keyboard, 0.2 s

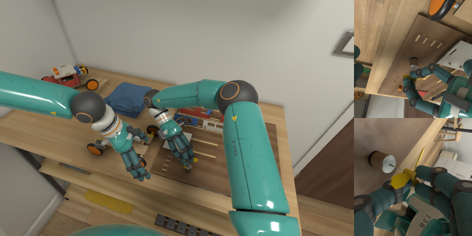R 45 544 344, 48 58 -65, 46 -80 -38, 2, tips 0 -10 145, 12 10 147, -12 9 147. L -88 494 326, 44 90 6, -8 -2 100, 120, tips 0 69 145, 12 -68 147, -12 -67 147. Base. Camera 621, 2 71 71, 100 -3 0

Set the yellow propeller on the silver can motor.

R> d1 f2 x2
